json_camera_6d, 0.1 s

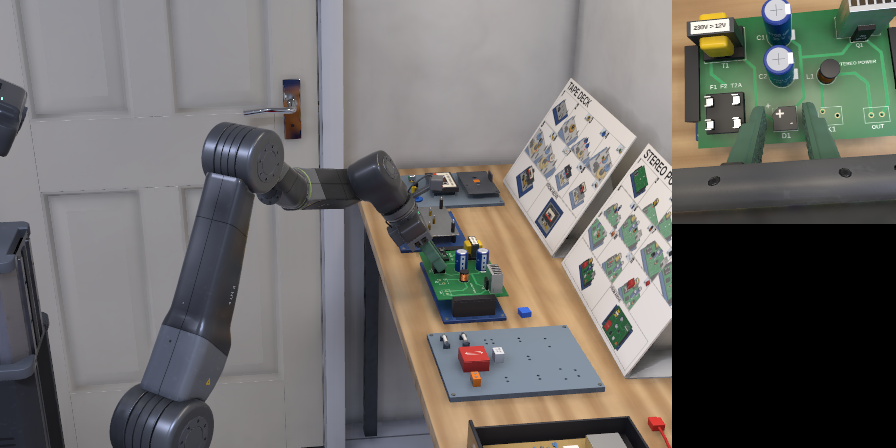R 198 70 1897, 56 72 40, 11 42 -90, 32. Base. Camera 1728, -1 -91 -42
{"arm": {"position": [0.198, 0.070, 1.897], "rotation": [0.819, -0.552, -0.156, 0.109, 0.417, -0.902], "gripper": 0.032}, "base": [0.000, 0.000, 0.000]}

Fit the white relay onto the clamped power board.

{"arm": {"position": [0.198, 0.061, 1.891], "rotation": [0.819, -0.552, -0.156, 0.108, 0.416, -0.903], "gripper": 0.032}, "base": [0.000, 0.000, 0.000]}
